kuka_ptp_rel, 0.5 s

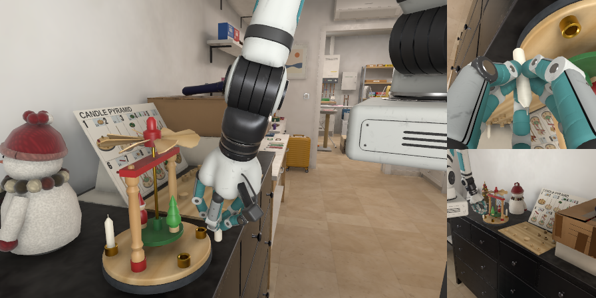R joints -54 28 134 -60 27 117, 358 248 1059, 34 -19 -92, 93 -9 36, 9, tips 0 -13 147, 13 -4 147, 8 10 147, -7 10 147, -11 -4 146. Torso joints 899. Base. Camera 113 638 1291, 50 -84 -22, -86 -52 0

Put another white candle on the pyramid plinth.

PTP_REL {A1 -0.16, A2 3.34, A3 -7.66, A4 4.62, A5 -1.00, A6 -12.29}
GRIP(0.0)
